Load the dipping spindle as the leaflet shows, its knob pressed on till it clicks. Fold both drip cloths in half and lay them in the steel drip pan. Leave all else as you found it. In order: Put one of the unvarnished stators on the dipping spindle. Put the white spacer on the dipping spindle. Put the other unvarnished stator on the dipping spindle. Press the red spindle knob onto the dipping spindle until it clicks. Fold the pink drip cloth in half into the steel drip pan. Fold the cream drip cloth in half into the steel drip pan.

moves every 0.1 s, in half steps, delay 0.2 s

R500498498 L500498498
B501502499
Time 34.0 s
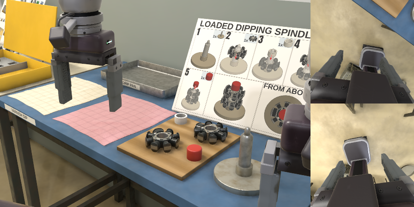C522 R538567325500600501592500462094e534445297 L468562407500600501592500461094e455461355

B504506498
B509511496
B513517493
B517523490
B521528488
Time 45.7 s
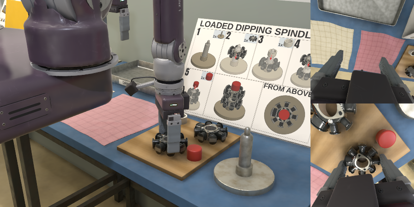C522 R505608454500600500519500402087e500482443 L465562547500600501573500431094e435461502

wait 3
R498486498
R500468498
R501442496
R507420491500496500500
R523418478500490500500
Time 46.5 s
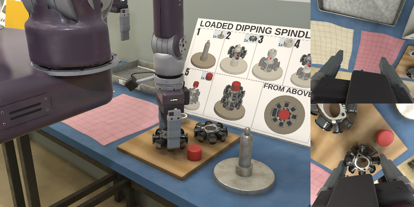C522 R506602454500600500520500402087e499476441 L465562547500600500573500431094e435461502

R541426466500482500500
R556432455500476500500
R565436450500472500500
R569446446498470498500
R571456443498468498500
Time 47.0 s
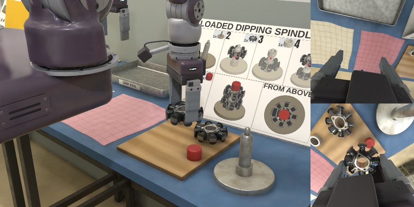C522 R517582445499600501537501407087e502459426 L465562547500600500573500431094e435461502

R574474441498466498500
R578490438500466500500
R576498440500468500500
R567500446498470498500
R549498461498478498500
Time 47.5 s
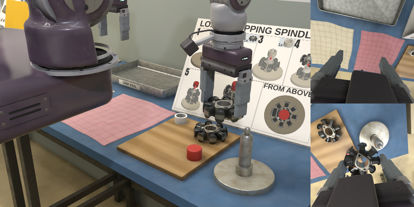C522 R538577430499600501563502423087e512457413 L465562547500600500573500431094e435461502

R529496476500486498500
R512496488
hold
hold
hold
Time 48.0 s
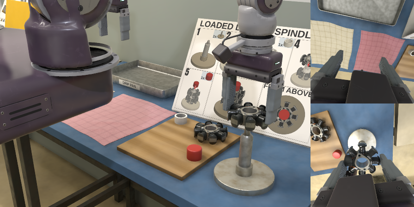C522 R545577424500600500572500431087e516458409 L465562547500600501573500431094e435461502

hold
hold
hold
R496498501
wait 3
R500506498
R500518498
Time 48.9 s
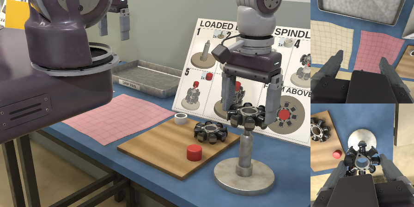C522 R545577424500600500572500431087e516458409 L465562547500600501573500431094e435461502

R500532500
R498542500
R498546500
R498546498
R498550500
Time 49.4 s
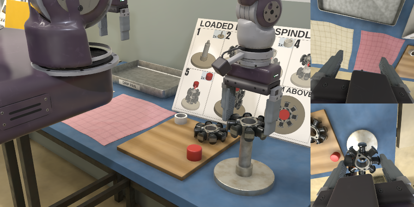C522 R545586424500600500572500430087e521466412 L465562547500600501573500431094e435461502

R498548500
R500544502
R500538502
R500524502
R500512502
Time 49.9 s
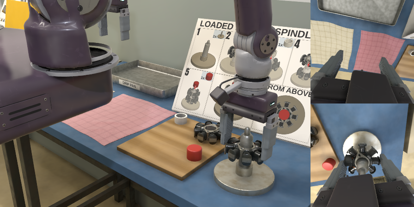C522 R545600424499600500572500430087e527477414 L465562547500600501573500431094e435461502

hold
R500498502
hold
hold
R498496500500500500500
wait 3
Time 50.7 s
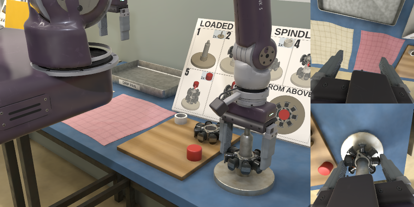C522 R545603424500600500572500430087e527479415 L465562547500600501573500431094e435461502

R498498500500500500510
hold
hold
R498498498
R498494498
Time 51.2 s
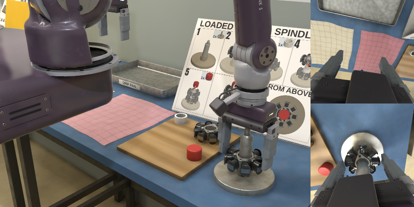C522 R545603424500600500572500430094e527479415 L465562547500600501573500431094e435461502

R498484498
R498466500
R498442500
R500422500
R498410500500500500500
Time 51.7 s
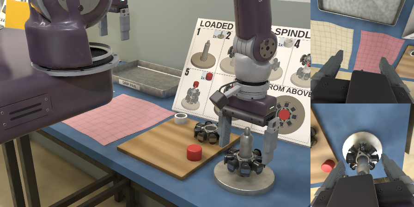C522 R545598425500600500572500430094e526476414 L465562547500600501573500431094e435461502

R492416511500500500492
R481444539
R469474565500500502492
R463492582
R460502589500500500494
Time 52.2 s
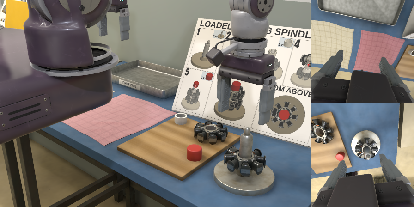C522 R543579430500600500572500430078e516460412 L465562547500600501573500431094e435461502

R457512591
R456518589502500500496
R458522589
R460524589502500502496
R460526589
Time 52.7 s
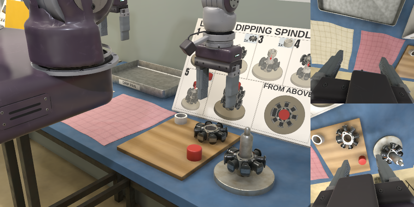C522 R531582457501600500572499430068e507464430 L465562547500600501573500431094e435461502

R458526589502498500496
R458526589
R460526587502500500497
R463524580
R469518565
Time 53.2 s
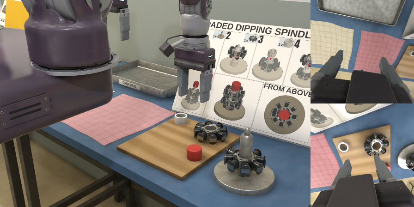C522 R520589481501600499572499431057e501475445 L465562547500600501573500431094e435461502

R478512544
R487508524
hold
hold
R500498498
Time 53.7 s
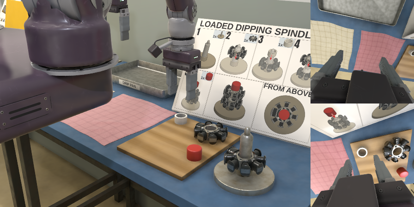C522 R515593492500600500572499431057e497481451 L465562547500600500573500431094e435461502

hold
R500504498
R497518496
R497532494
R495546495
R497552494
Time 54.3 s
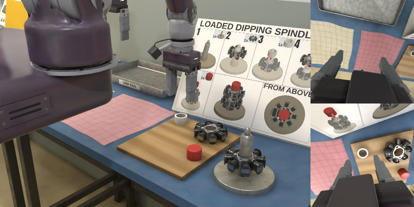C522 R514596491500600500572500431057e498484452 L465562547500600500573500431094e435461502

R497544496
R500532498
R499522496
R499516496
R500512498
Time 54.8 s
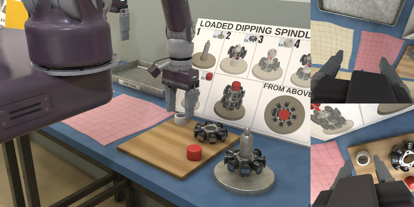C522 R514607491500600500572500431057e498493454 L465562547500600500573500431094e435461502

R500510498
hold
R500500498
R500498498500500500460
R500498498500500500460
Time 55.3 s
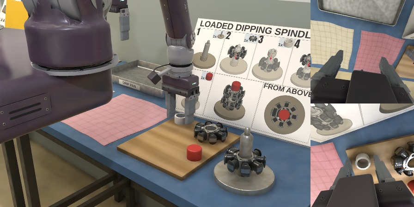C522 R514610491500600500572500431057e499495454 L465562547500600500573500431094e435461502

R500498498500500500461
hold
hold
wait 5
R502484498
R501468496
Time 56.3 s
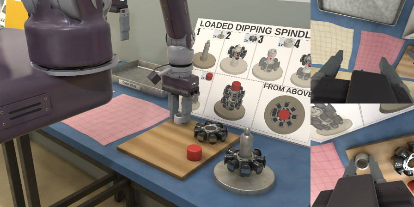C522 R514610491500600500572500431034e499495454 L465562547500600500573500431094e435461502

R501446494
R504430487
R513430466
R522442444
R532452427
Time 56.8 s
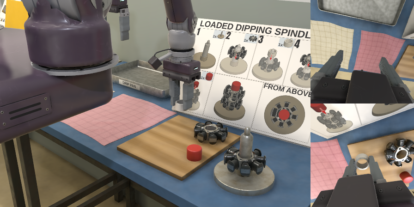C522 R516596488500600500572500431034e499482450 L465562547500600500573500431094e435461502

R536460414
R539464409
R539466409
R537464410
R537466410498500500500
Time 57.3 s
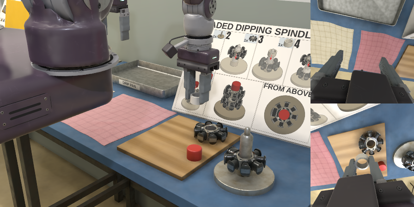C522 R526585466500600501572500431034e505468436 L465562547500600500573500431094e435461502

R539470409
R539476407
R541486405
R541496405
R538500412
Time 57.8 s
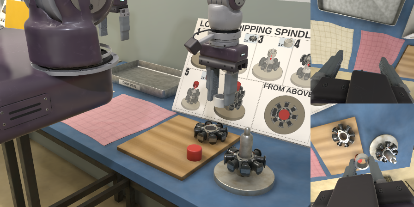C522 R537578442500600501572501431034e511460420 L465562547500600500573500431094e435461502

R533502422498500500500
R524500444
R513500466
R506500483
hold
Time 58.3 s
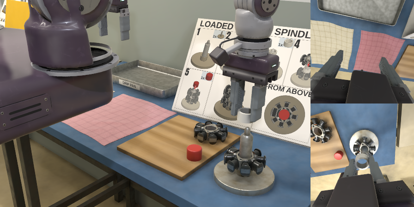C522 R545579425500600500572500431034e516460410 L465562547500600501573500431094e435461502

hold
hold
hold
R498508498
R498520498
R498532498
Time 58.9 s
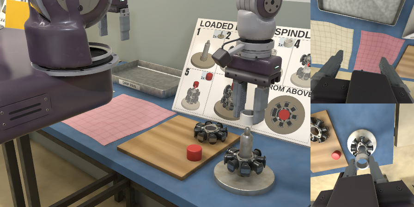C522 R545580424500600500572500431034e517460410 L465562547500600501573500431094e435461502

R498542498
R500546500
R498546498
R498544498
R500540498
